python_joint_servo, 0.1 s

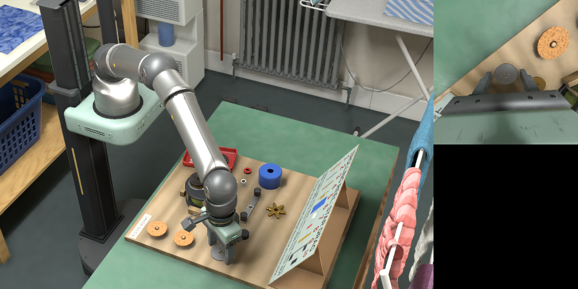R joints 33 60 -8 53 7 67 -99, 598 -411 30, 0 0 -100, -86 51 0, 63. Torso joints 527. Camera 992 -1269 1190, -32 69 -65, 91 42 -1
arm.servo_j([0.576, 1.042, -0.132, 0.932, 0.122, 1.175, -1.720])
arm.gripper.move(0.063)
torso.move(0.527)

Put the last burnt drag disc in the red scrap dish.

arm.servo_j([0.576, 1.026, -0.132, 0.927, 0.119, 1.194, -1.719])
